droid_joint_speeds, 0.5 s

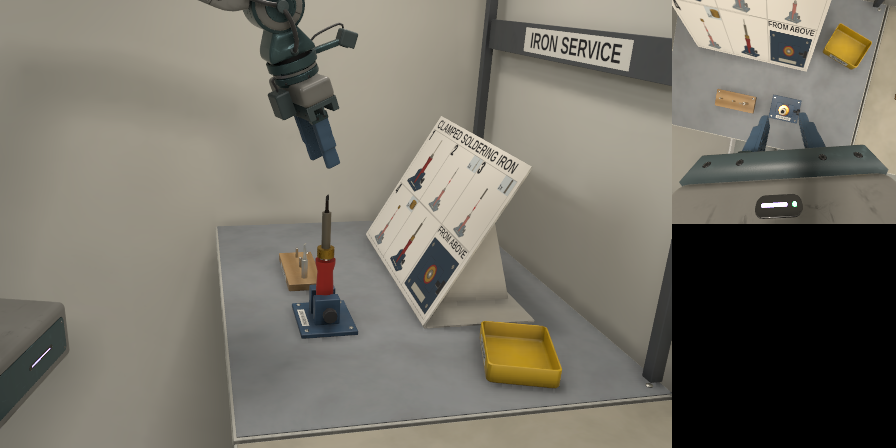R joints -48 18 -20 93 10 50 172, 541 306 278, 30 20 -93, 54 -84 -1, 42. Torso joints 487. Camera 630 -629 504, -7 94 -33, 100 8 3

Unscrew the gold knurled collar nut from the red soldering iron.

[-0.64, 0.24, -0.85, 0.03, 0.47, -0.06, -0.09, 0.62, 0.001]
